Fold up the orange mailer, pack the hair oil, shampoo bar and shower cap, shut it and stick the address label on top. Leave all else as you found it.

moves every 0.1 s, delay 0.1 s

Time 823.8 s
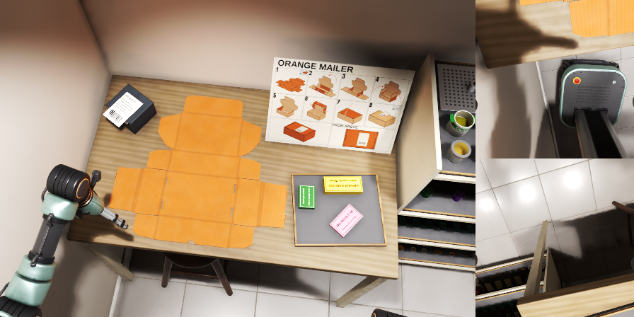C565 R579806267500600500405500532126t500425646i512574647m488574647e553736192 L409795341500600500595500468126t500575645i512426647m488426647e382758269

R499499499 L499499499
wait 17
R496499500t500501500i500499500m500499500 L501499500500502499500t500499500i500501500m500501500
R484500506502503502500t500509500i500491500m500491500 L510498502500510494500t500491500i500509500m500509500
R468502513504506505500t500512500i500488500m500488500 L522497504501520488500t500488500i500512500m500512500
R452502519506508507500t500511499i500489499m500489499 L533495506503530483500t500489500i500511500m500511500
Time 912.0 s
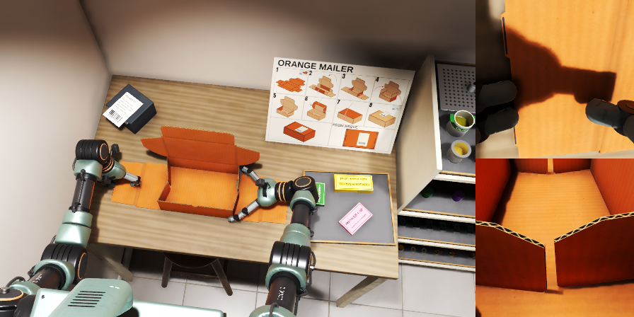C565 R499844377410541513513497599126t500413638i512583640m488581642e534775305 L410847385517599498597483484050t500532630i512464632m488465632e395786307

L507486499i500511497m500510497
L510481498499501496500i500512497m500510497
L514477498499501495500i500512497m500510497
Rt500512506i500495503 L520476497499501494500i500512497m500510497
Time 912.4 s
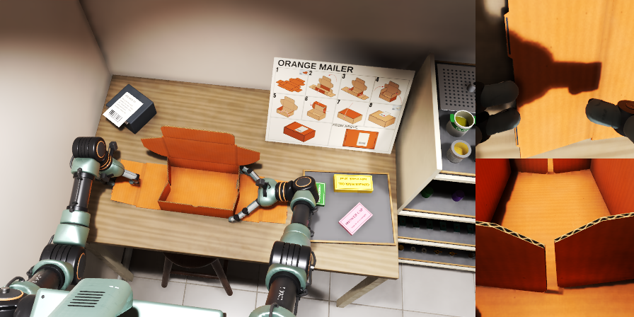C565 R499844377410541513513497599126t500413638i512583640m488581641e534775305 L411842385519598498597481485048t500532630i512466631m488467631e394786307

L519478497499500495500i500503499m500502500
L511485498i500496501m500496501
L502494499i500494502m500495502
Li500495501m500496501
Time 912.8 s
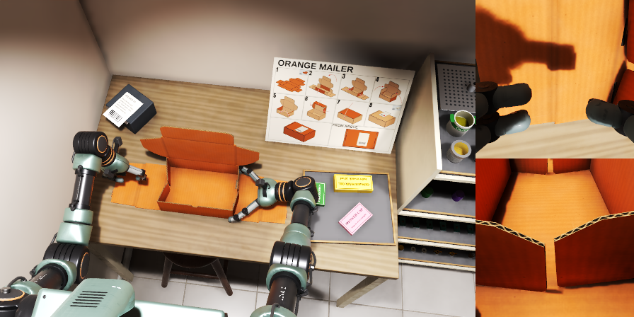C565 R499844376409540513513497599126t500413638i512584640m488581642e533775305 L418833384526597497595474484041t500532629i512475629m488474630e396786307

hold
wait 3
L499500500
hold
hold
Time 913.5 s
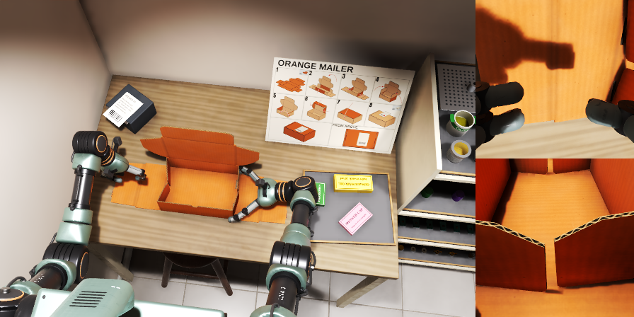C565 R499844376410540513513497599126t500413638i512584640m488581642e533775305 L418833384526597496595474484045t500532629i512470630m488470631e396786308

hold
L489507500501500503500
L480515500501500505500
L477518500500500505500
L479517501501500505500
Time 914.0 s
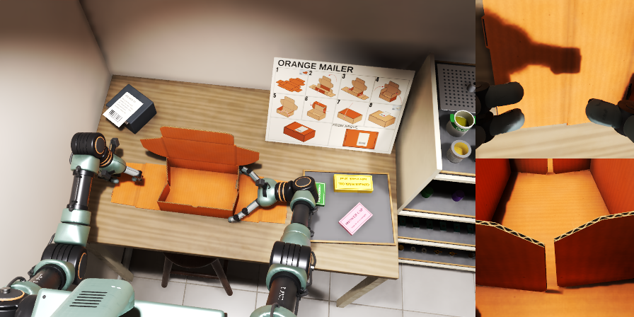C565 R499844376409540513513497599126t500413638i512584640m488581642e533775305 L414836384522597497596478484045t500532629i512470630m488470631e394786307

L486519500
L495521500
L499518500
L501513499
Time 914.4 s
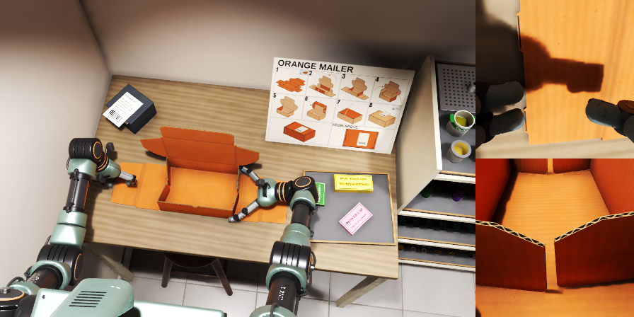C565 R499844376410541513513497599126t500413638i512584640m488581642e533775305 L408845385518598498597482484045t500532629i512470630m488470631e392787307

L501507499
Rt500513506i500496502 L502502499
L504501499
L506500499
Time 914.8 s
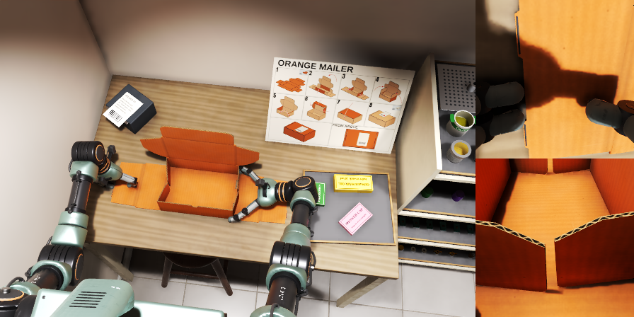C565 R499844376410541513513497599126t500413638i512584640m488581642e533775306 L408848385518598498597482484045t500532629i512470630m488470630e393787307

L508500498
L510500498i500501501m500500501
L510500498
L509500498
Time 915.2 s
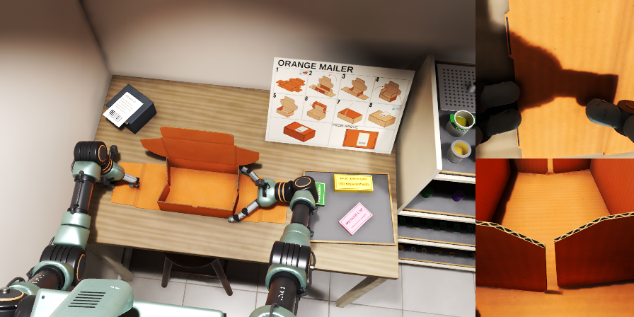C565 R499844376410541513513497599126t500413638i512584640m488581642e533775305 L410848385517599498597483484048t500532629i512466631m488467631e394787306

L508500498i500506500m500505500
L507499498i500508499m500506499
L507496498i500509499m500508499
L507493498499500498500i500510498
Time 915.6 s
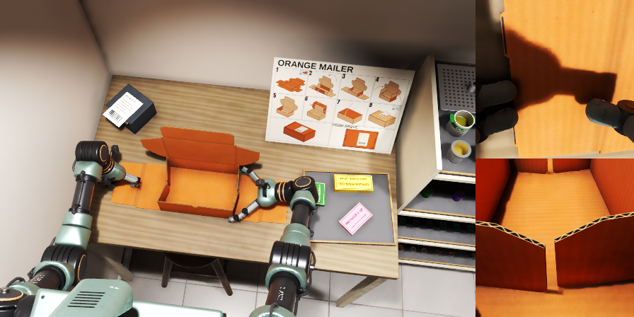C565 R499844376410541513513497599126t500413638i512584640m488581641e534775306 L410848385517599498597483484050t500532630i512464632m488465632e395787306

L507490498499500497500i500511498m500509498
L508487498i500512497m500510497
L510482498500501496500i500513497m500511497
L514477498500501495500i500513496m500511497
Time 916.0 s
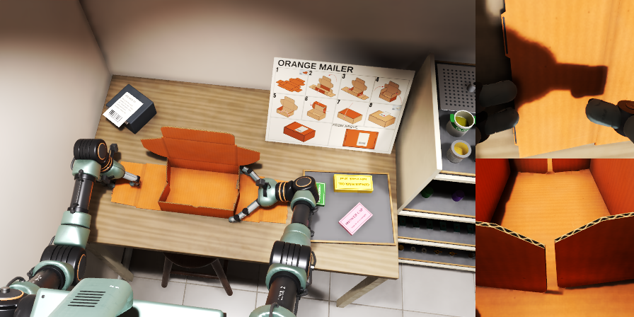C565 R499844376410541513513497599126t500413638i512584640m488581641e534775305 L411844384518598498597482485049t500532630i512465632m488465632e394787306

L520476497499500494500i500513496m500511497
L523479496499500494500i500513496m500511497
L519488496499501495500i500512497
Rm500482507
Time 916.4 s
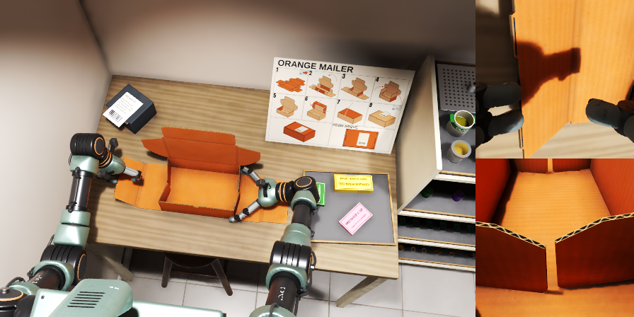C565 R500844376410541513513497599126t500413638i512584640m488581641e534775306 L415834384523597498596477485044t500532629i512470629m488471629e395787306

L506503498i500505501m500503502
Li500502502m500499503
Li500499503m500496504
Li500497504m500494505
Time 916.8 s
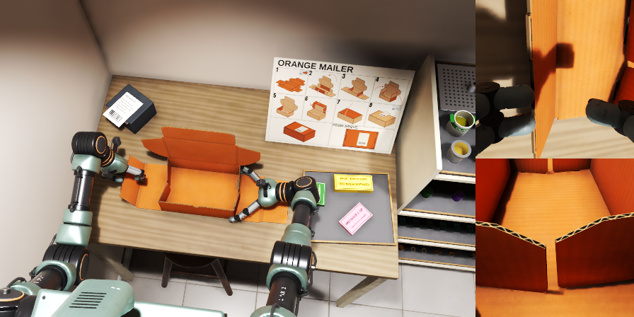C565 R500844376410541513513497599126t500413638i512584640m488581641e534775306 L418832384525597498596475485036t500532630i512478627m488479626e396787307

Li500496504m500493505
Li500496504m500492505
Li500496504m500493505
Lm500494504
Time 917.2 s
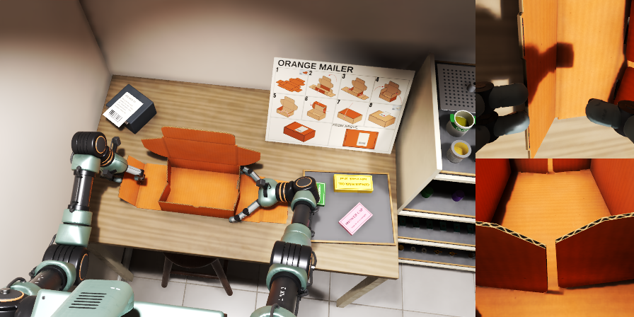C565 R500844376410541513513497599126t500414638i512584640m488581641e534775306 L417832384525597498596475485042t500532629i512472629m488473629e396787307

Li500500502m500496503
hold
hold
Li500506500m500501501
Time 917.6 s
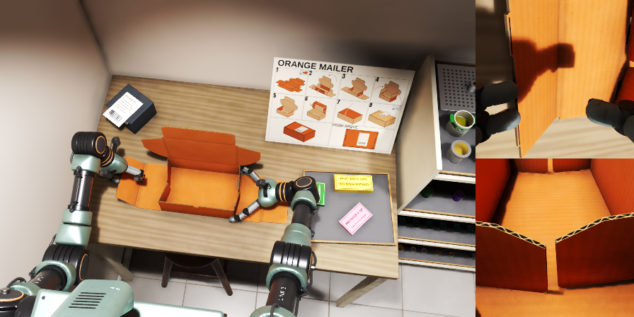C565 R500844376410541513513497599126t500413638i512584640m488581641e534775306 L417832384524597498596476485049t500532629i512465632m488466632e396787307

Lm500502501
L503503499t500503503i500502505m500497506
L495501500499501500500t500505505i500501506m500496507
L487502501500501502500t500504504
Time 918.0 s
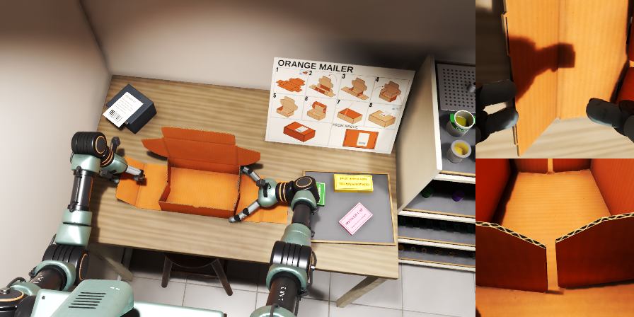C565 R500844376410541513513497599126t500413638i512584640m488581641e534775306 L417832384524597498596476485053t500533631i512462635m488463635e396787307

L482512502501501505500i500504502m500500502
L482521501501501507500i500501499m500502498
L488524499501502507500t500501500i500499498
L496522499501503506500t500501500
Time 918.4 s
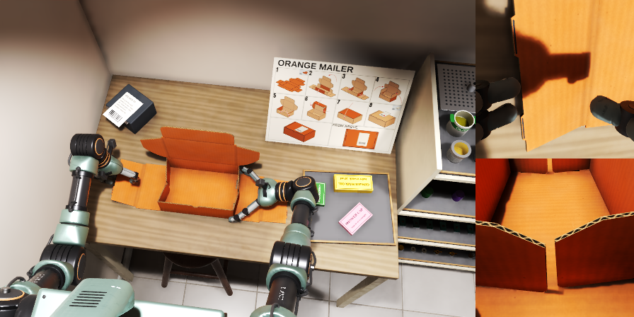C565 R499844376410541513513497599126t500413638i512584640m488581642e534775305 L410839385516599498597483483055t500536635i512466637m488463637e394787307

L501519498501504503500
L504514497501505500500
L509508495501507498500
L515501493501509496500
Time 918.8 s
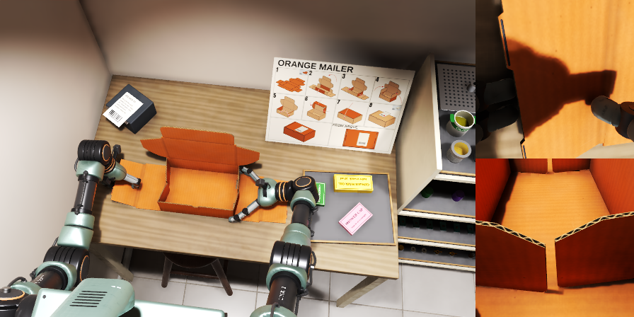C565 R499844376410541513513497599126t500413638i512584640m488581642e533775305 L411846384513599498596487477056t500537635i512465636m488464636e396787306

L517494490502509496500
L515489487502510497500
L509481485502515497500
L504475484504522497500
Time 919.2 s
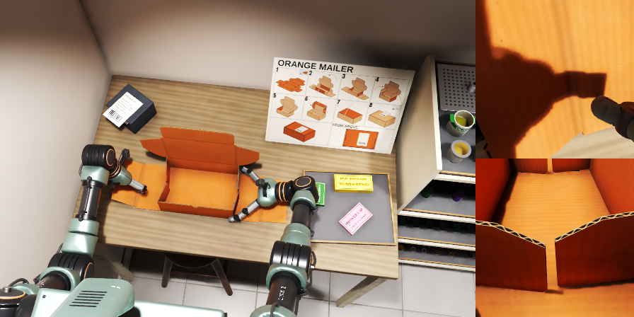C565 R499844376410541513513497599126t500413638i512584640m488581642e533775306 L417843379518598498591483462056t500537635i512464636m488464636e398789302

L502473483507531496500
L501473483510538495500
L502475486512541495500
L503478488513543494500
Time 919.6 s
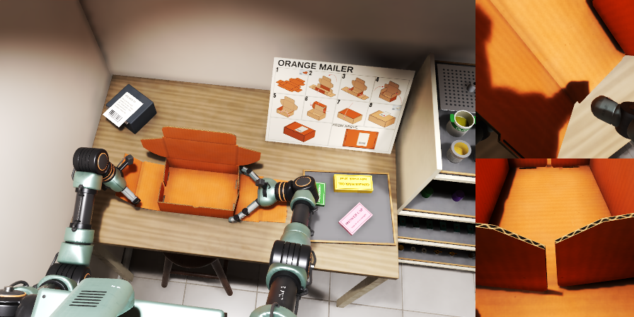C565 R499844376409541512512497599126t500413638i512584640m488581642e533775306 L418832372523597501561486422057t500537635i512462636m488464636e397792296

L504483492513542494500
L506486495513542493500i500503499
L508488499514542492500
L510491502515541491500i500503499
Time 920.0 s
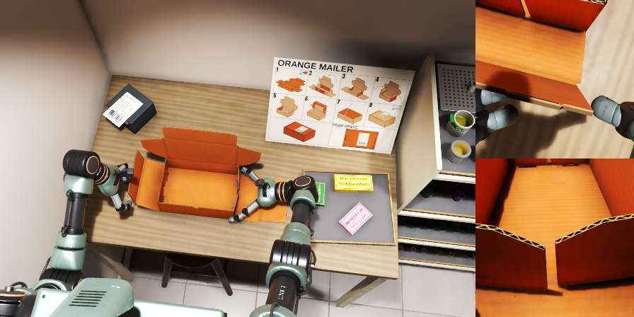C565 R499844376409540512512497599126t500413637i512584640m488581642e533774306 L421825370533594502503502400057t500537635i512463636m488464636e393793293

Ri500497501 L512494505516541491500i500503500
L515496507517540490500
L520500509518540489500
R493502499500501501500 L525504510519541489500i500494503
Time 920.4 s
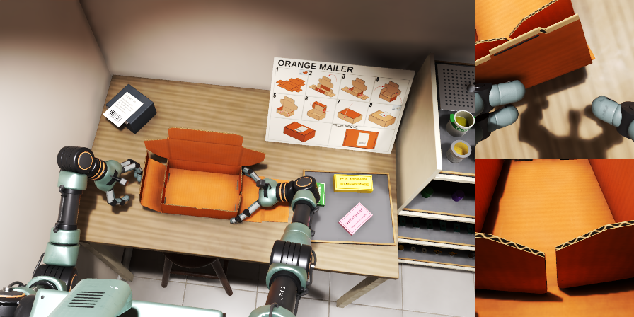C565 R500844376410541512512496599126t500412637i512585639m488581642e534774306 L425822373547588502450529418053t500537635i512471633m488464636e389792295

Rt500518509i500486507m500491504 L530507511520539490500i500490504
L536510511521538490500i500484507
L538514511522537491500i500484506
Ri500487506m500488505 L530511511522534491500i500490503
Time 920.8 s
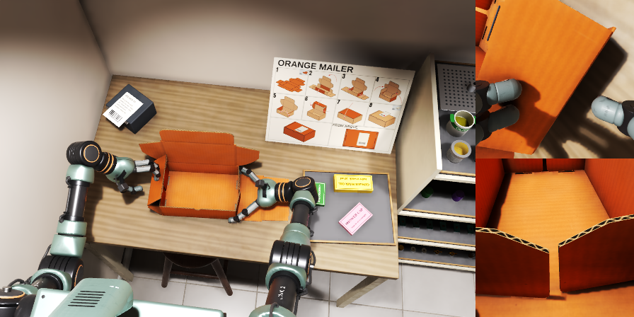C565 R499844376409540512512496599126t500414638i512585640m488583641e534775306 L437824378561579497424558469055t500537634i512465636m488464636e392790300

L523513507518525495500i500493501
L518514504513514500500i500496501
L515515504510508504500i500499500
L513517506510504506500i500505498
